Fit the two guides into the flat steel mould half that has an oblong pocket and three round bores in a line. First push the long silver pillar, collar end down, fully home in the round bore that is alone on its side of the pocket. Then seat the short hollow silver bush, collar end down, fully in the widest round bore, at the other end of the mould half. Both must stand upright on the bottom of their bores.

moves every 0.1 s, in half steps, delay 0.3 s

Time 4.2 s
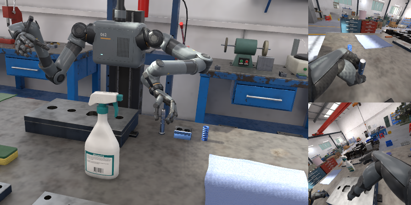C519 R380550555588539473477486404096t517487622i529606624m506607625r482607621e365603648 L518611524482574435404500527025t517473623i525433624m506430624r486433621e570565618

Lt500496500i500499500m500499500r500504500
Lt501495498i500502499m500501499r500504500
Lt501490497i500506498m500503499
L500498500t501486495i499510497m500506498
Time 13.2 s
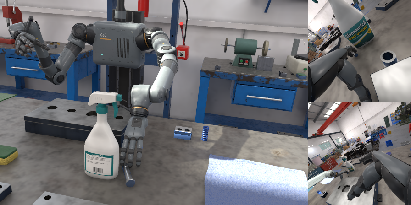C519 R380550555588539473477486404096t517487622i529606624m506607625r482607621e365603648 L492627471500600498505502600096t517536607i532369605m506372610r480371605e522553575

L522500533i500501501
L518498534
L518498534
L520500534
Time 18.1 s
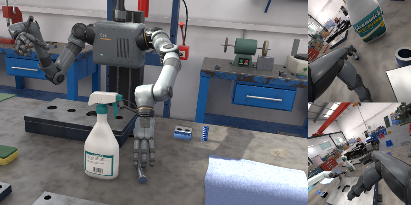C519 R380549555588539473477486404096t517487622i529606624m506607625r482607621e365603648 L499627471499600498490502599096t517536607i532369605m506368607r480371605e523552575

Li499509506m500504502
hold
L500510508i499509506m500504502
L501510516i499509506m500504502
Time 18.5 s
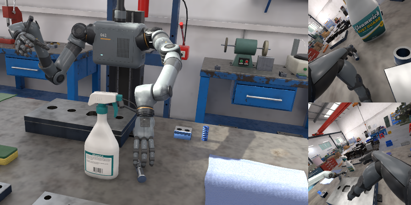C519 R380550555588539473477486404096t517487622i529606624m506607625r482607621e365603648 L499627471499600498490502599096t517536607i532369606m506368608r480371605e524552575

L502510529504502499500i499510506
L502510537506504498500m500504502
L505510538506506498500
L507512540506506498500i499509506
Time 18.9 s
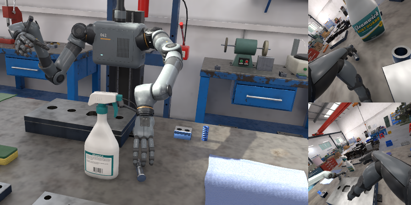C519 R380550555588539473477486404096t517487622i529606624m506607625r482607621e365603648 L499627474499600497491503600096t517536607i532370606m506370608r480371605e528550576

L509512539506508500500i499509506
L511512538506508500500
L513512538506508498500
L513512538508508498500
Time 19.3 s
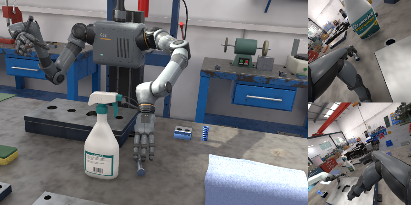C519 R380550555588539473477486404096t517487622i529606624m506607625r482607621e365603648 L499627481499600497496503600096t517536607i532371607m506371609r480371605e537546579

L515512537508508498500m500501500
L515512537506510498500
L517512537506510498500
L517512537506510500500
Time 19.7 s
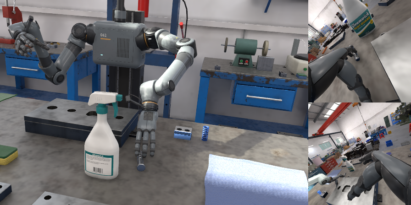C519 R380550555588539473477486404096t517487622i529606624m506607625r482607621e365603648 L502627488500600497502503600096t517536607i532371607m506371609r480371605e544544583

L519512536506510500500m500500501
L517512537508508498500
L515512537508506498500
L514512535506506498500
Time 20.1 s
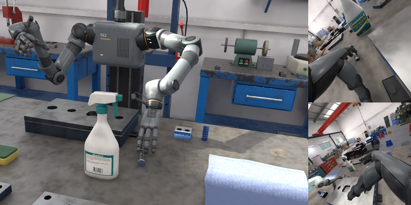C519 R380550555588539473477486404096t517487622i529606624m506607625r482607621e365603648 L504627495499600497510503599096t517536607i532371607m506371609r480371605e551542588

L513514532506504498500
L509512523m500501500
hold
L504502505m500501500
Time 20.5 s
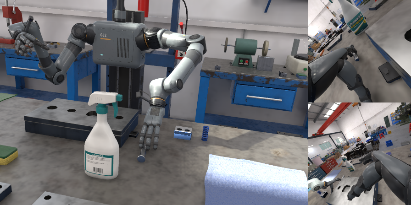C519 R380550555588539473477486404096t517487622i529606624m506607625r482607621e365603648 L507627501499600497514503599096t517536607i532371607m506370609r480371605e554540591

L504492505
L504484505
L503476503504500499500m500499500
L501464502i500499499
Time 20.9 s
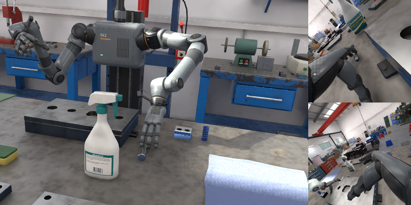C519 R380550555588539473477486404096t517487622i529606624m506607625r482607621e365603648 L507625502499600498514502599096t517536607i531375610m506371609r480371605e556539592

L501456502i501493496
L500456500i501492495
L500464500
L500478500
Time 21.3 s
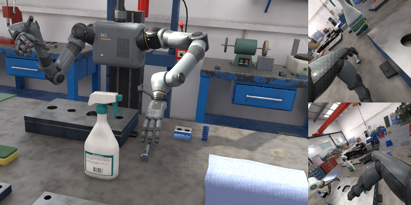C519 R380550555588539473477486404096t517487622i529606624m506607625r482607621e365603648 L508620503500600500514500599096t517536607i531378612m506370609r480371605e557537593

hold
Le498490499
L500500500
hold
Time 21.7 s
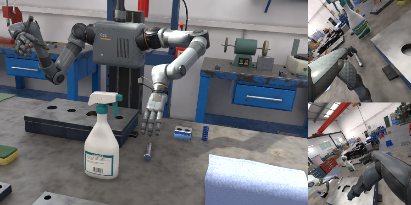C519 R380550555588539473477486404096t517487622i529606624m506607625r482607621e365603648 L508613503500600500514500599096t517536607i532371607m506370609r480371605e558534595

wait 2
Lt500498502i500503503m500507503r500501501
Lt500491507i499510509m500539507r502518507
Lt499485511i498516513m500571490r506564503
Lt500480512i498518512m500571467r507580477
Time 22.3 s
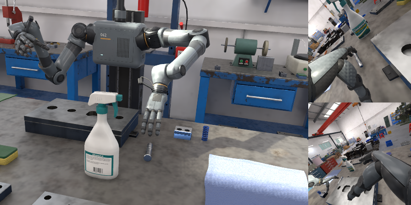C519 R380550555588539473477486404096t517487622i529606624m506607625r482607621e365603648 L507613503500600500514500599096t517536607i532371607m506370609r480371605e558533595

Li498515508m500544461r505562454
Lt500491505m500516475
Lm500504491
Lr500501495
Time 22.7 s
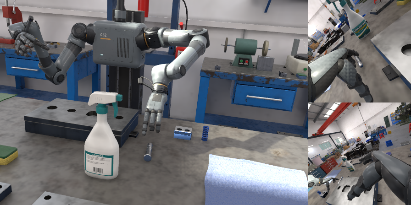C519 R380550555588539473477486404096t517487622i529606624m506607625r482607621e365603648 L507613503500600500514500599084t517519619i530389621m506448591r486446596e558533595

Lt500496501i500503501
L500500500498494501500t500491502i499508501
L501500498499488502500t500487502i499511501
L501498496497480505500t500488501i499512500
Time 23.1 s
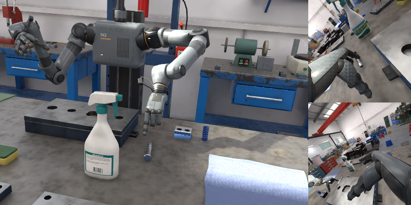C519 R380550555588539473477486404096t517487622i529606624m506607625r482607621e365603648 L507613503500600500514500599071t517513622i529395624m506456575r487460567e558533595

L501498496496474507500t500492500i499512500
L501500496494468508500i499512500
L501500496494466508500t500496498i499512500
L500498494494466508500t500490500i500505500
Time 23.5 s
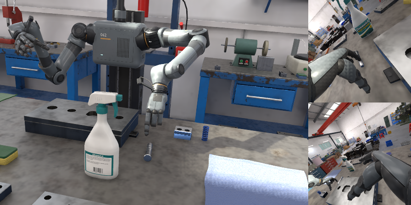C519 R380550555588539473477486404096t517487622i529606624m506607625r482607621e365603648 L508613502498600498505502600053t517501625i528407625m506456575r487460567e558533594

L500498494494464508500t500488500i500505500
L500498494494464508500t500499500
L501498496496464507500t500496500i499509499m500500498r500500498
L501500496496464509500t500499500i500501500m500500499r500500499
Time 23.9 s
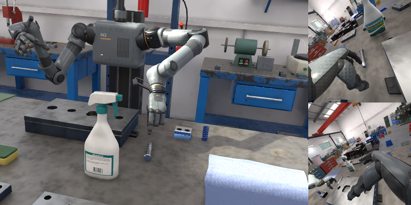C519 R380550555588539473477486404096t517487622i529606624m506607625r482607621e365603648 L508613501492599492477506597036t517491624i526421625m506456575r487460567e556533593

L501500496495464510500t500497500i500499500
L501500496494466508500t499500500i500498500m500500501r500500501
L500500494494466508500t500493499i499507499m500500499r500500499
L500500494494464508500t500498500i500499500m500500501r500500501
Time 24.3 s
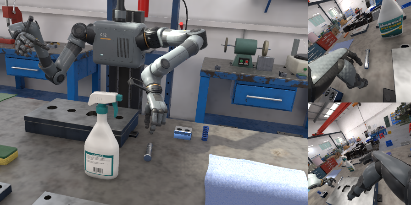C519 R380550555588539473477486404096t517487622i529606624m506607625r482607621e365603648 L508613499488598486450507586029t517487624i526426625m506456574r487460566e554534591

L499500496496464507500t500498500
L501498496496466507500m500500501r500500501
L499498496495466510500i500499500
L499500496495464510500
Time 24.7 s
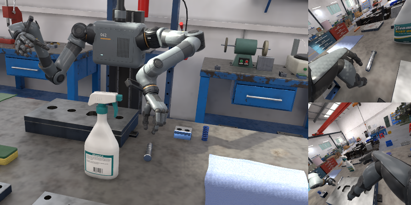C519 R380550555588539473477486404096t517487622i529606624m506607625r482607621e365603648 L508613498487597478429506570025t517483623i526426625m506456575r487460566e550535587

L501502496494464508500
L498500494496466507500
L498500494496466507500
L498498494494464508500
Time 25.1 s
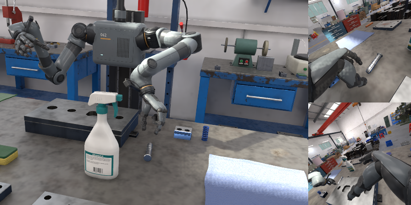C519 R380550555588539473477486404096t517487622i529606624m506607625r482607621e365603648 L508613496488595470412503547027t517483624i526424625m506456575r487460567e546538584

L499500496494464508500
L499500496495466510500
L500500494496466509500
L498500494496468507500
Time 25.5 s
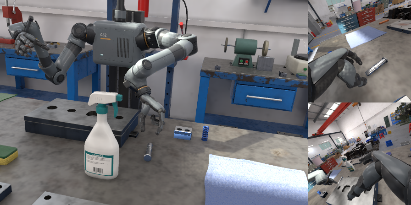C519 R380550555588539473477486404096t517487622i529606624m506607625r482607621e365603648 L508612495491593464403500525027t517483624i526424625m506456575r487460567e542539582

L497500497496470507500
L499500498495476505500
L501500498497484503500
L499500498499492502500
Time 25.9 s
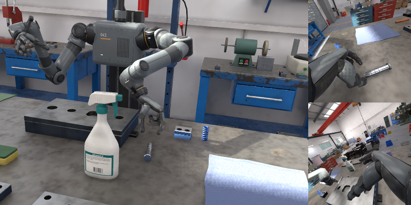C519 R380550555588539473477486404096t517487622i529606624m506607625r482607621e365603648 L508612493495591458400493497027t517483624i526424625m506456575r487460567e535542578

hold
hold
L500510494500498500500
L499522488500496500500t500498500i500502500
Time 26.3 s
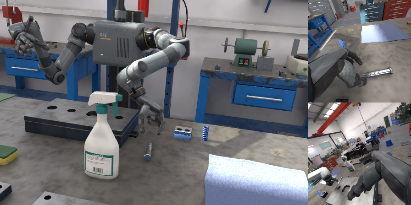C519 R380550555588539473477486404096t517487622i529606624m506607625r482607621e365603648 L508612493497590456401490486027t517483624i526424625m506456575r487460567e533543578

L496530485500496500500t500495500i499504500m500500499r500500499
L498530484t500499500i500501500m500500499r500499500
L499526488500498500500m500499500r500499500
L500520492t500501500i500499500m500500501r500500501
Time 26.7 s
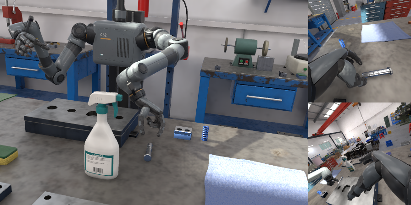C519 R380550555588539473477486404096t517487622i529606624m506607625r482607621e365603648 L508616491498590456402490484025t517482624i526425625m506456575r487460567e530545576

L500520492
L500522492
L500520492
L500518492
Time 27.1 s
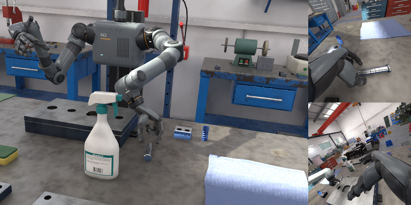C519 R380550555588539473477486404096t517487622i529606624m506607625r482607621e365603648 L507621488499590456402490483024t517482624i526426625m506456575r487459567e526548575

L501512496
L498508499
hold
hold
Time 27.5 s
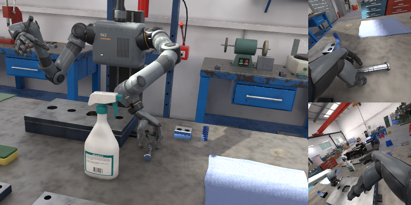C519 R380550555588539473477486404096t517487622i529606624m506607625r482607621e365603648 L508625487499590456402491483024t517482624i526426625m506456575r487460567e523550575

Li500500501
hold
Lt500497500i500501501
L499504498t500495500i499505500
L499500498t500498500i500503500m500500499r500500499
Lt500492499i499510498m500500498r500500498
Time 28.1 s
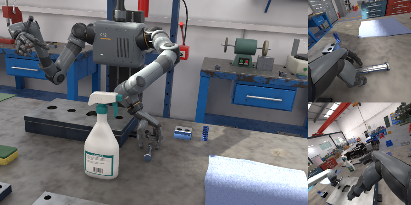C519 R380549555588539473477486404096t517487622i529606624m506607625r482607621e365603648 L507625487500590456402491483024t517482624i526426625m506456575r487460567e523550575

L500500500t501486497i499515496m500500497r500500497
Lt502482495i499518494m500500497r500500497
Lt501486496i499513496m500500497r500500497
Lt501488497m500500497r500500497
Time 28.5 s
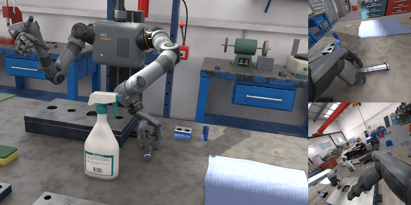C519 R380550555588539473477486404096t517487622i529606624m506607625r482607621e365603648 L507625486499590456402491483013t517475623i525434624m506456574r487460566e523550575

L500496500i499512496m500500497r500500497
L499486498t502487497i499513496m500500497r500500497
L499474496m500500497r500500497
L498468494t503486496i499514495m500500497
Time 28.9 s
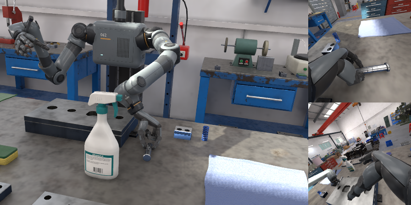C519 R380550555588539473477486404096t517487622i529606624m506607625r482607621e365603648 L507625486499590456402491483005t516469622i525439623m506456571r487460562e523550575

L499466496i499515495m500500497r500499498
L501464496
L500464494t504485496m500499498
L500464494r500499499
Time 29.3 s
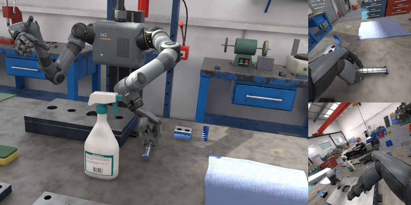C519 R380550555588539473477486404096t517487622i529606624m506607625r482607621e365603648 L507620485499590456402490483004t515468622i525439624m506456566r487460559e523547575

L501464496
L499468496t501492497i499507497r500499499
L500470494
L500468494t499505503i500494504m500501511r500502510
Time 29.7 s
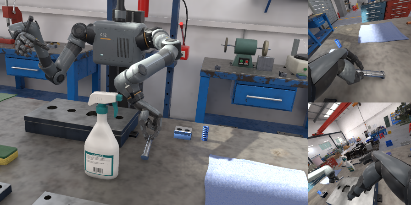C519 R380550555588539473477486404096t517487622i529606624m506607625r482607621e365603648 L507613484499590456402490483000t517460621i524449621m506455564r487458557e524545575

L500468494t500504503
L501470496t500502503i500497503
L499480498t500498501i500503501
Lt500496500i499505500
